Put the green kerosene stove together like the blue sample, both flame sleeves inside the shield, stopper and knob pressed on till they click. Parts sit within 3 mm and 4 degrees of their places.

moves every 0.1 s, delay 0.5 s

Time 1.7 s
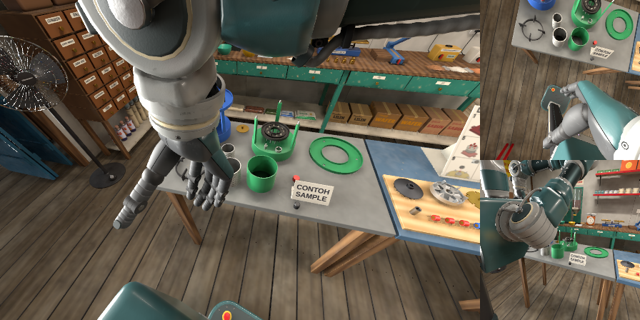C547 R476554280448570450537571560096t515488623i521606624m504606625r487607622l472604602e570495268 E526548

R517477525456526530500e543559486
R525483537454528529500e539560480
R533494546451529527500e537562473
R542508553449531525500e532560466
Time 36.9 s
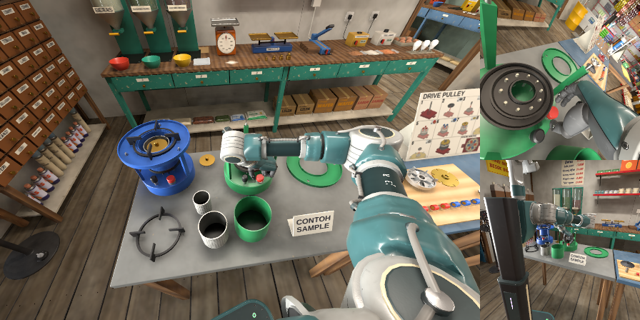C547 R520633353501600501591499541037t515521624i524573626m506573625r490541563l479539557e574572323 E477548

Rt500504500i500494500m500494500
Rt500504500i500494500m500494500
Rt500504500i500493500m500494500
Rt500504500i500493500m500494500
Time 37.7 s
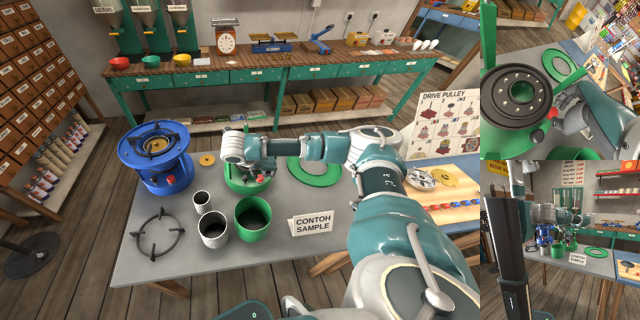C547 R520633353501600501591499541019t515528624i524562626m506562626r490540566l479539560e574572323 E477548

Rt500505500i500498500
Rt499505500
Rt499505500
R499502498
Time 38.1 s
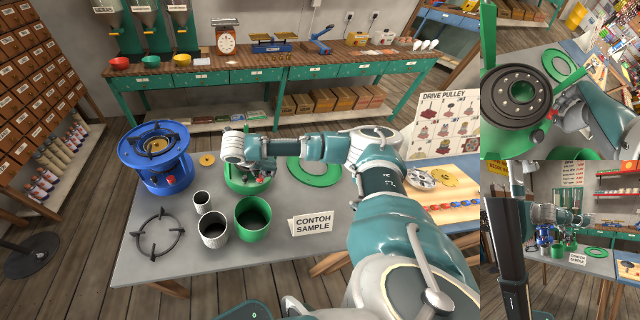C547 R520633353501600501591499541006t515533624i524554626m506555625r490540566l479539560e574572323 E477548

R499504498t501512496i498494498m500494497r500500499l500500499
R499508499t504527487i496486494m499486492r500500497l500500497
R500509499t505533482i495483492m498484490l501500497
R500511499t505532482i495484492m498484490r500500497
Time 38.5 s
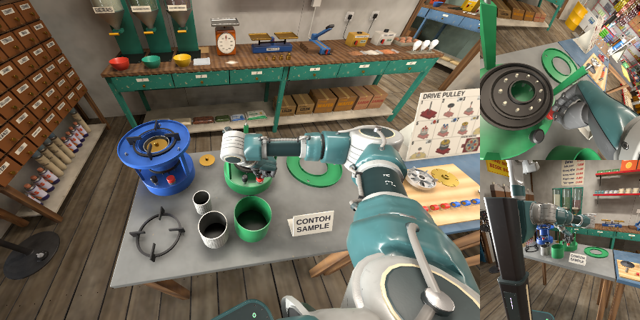C547 R520633353501600501591499541000t515539625i524551625m506551626r490540566l479539560e574572323 E477548

R500514499t507540472i493479488m498480486r500500497l501501497
R500515498
R500516498r500500497
R500516497498500500500r500500497l500500498
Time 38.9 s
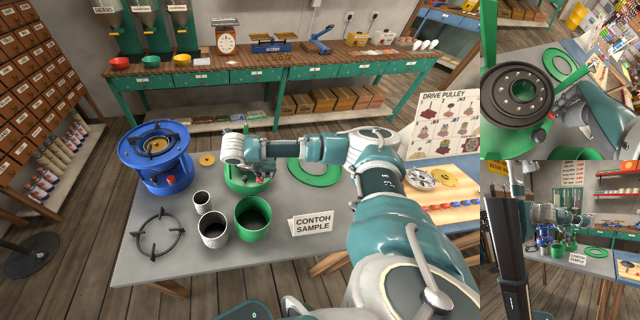C547 R520634353501600501591499541000t515544623i524549625m506549625r490540564l479539558e574573323 E477548

Rt506531481i496485492m499486490l500500498
Rt506529483i496487493m499486491r499501498l500500498
Rl500501499
R499514496t506530482
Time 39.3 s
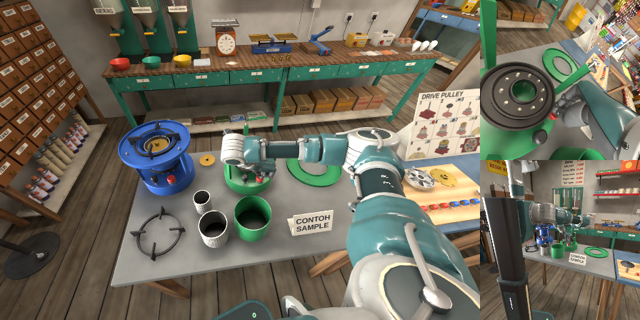C547 R520635355501600503591498541000t514547622i523546624m506547624r490540561l479540555e574574324 E477548

R499506497t503514493i499500499m500500498r500500501l500500501
R499496497t501480503i502523503m501526503r500500502l501499504
R498487495498498500500t500455503i502538503m501538503r500499506l500499503e502487502
R496477493500496500500t500454503i501536502m501540502l501499505e501478504
R488469487500491500500t500468500i499528499m500526499r500500503l500499504e498473506
R479468483500486500500r500500502e493469508
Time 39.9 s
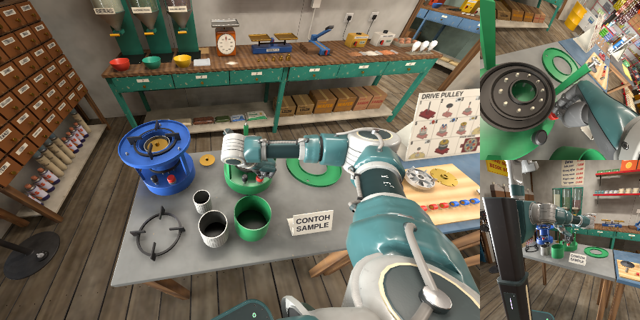C547 R520635355501600503591498541000t514547622i523546624m505547623r490541558l478541552e574574324 E477548

R468470480500482500500m500504499r500500502e481463512
R460474477500481499500r500500502e472463515
R454480474499481499500
R450488474499481500500e456462512
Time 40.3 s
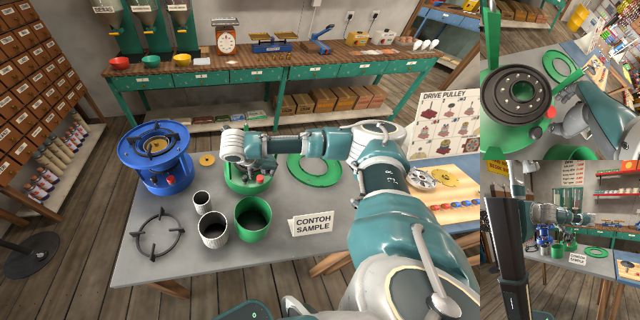C547 R519629352501600501590499544063t515507626i525584627m506586627r490540563l479540557e574569324 E477548

R449498475499481500500e451464510
R449503478500481500500e452479507
R449514481500481500500e457503506
R453521487500481501500e460510503
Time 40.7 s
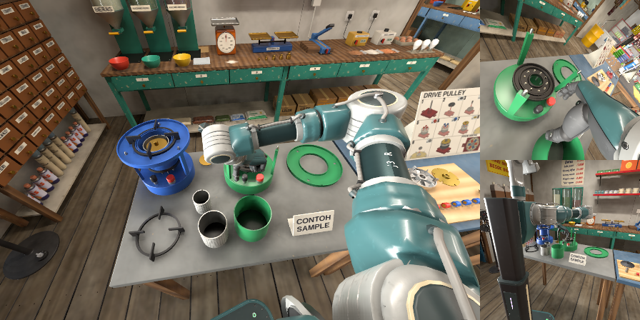C547 R505617344501600501576498565078t515500625i524593626m506593625r490540566l478539559e567555328 E477548

R461525493500485501500
R471526497500490501500
R482522500500495500500
R491517502
